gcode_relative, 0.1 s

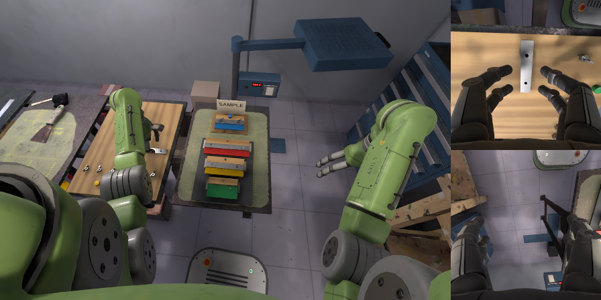R 433 -310 204, 0 0 -100, 0 100 0, 126, tips 18 -74 147, 18 74 147, -18 74 147, -18 -74 147. L 514 406 63, 0 0 -100, -100 -8 0, 43, tips 18 30 146, 18 -29 146, -18 -30 147, -18 30 146. Base. Camera 101 12 780, 52 9 -85, 17 -99 0

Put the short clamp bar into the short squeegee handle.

T2 G91 G1 X-0.9 Y-0.1 Z-8.7 A0.0 B0.0 C0.0 S36.8
T2 M100 (thumb) 0.0 -4.6 -0.1
T2 M100 (index) 0.0 4.8 0.0
T2 M100 (middle) 0.0 5.0 0.1
T2 M100 (ring) 0.0 -4.0 -0.1
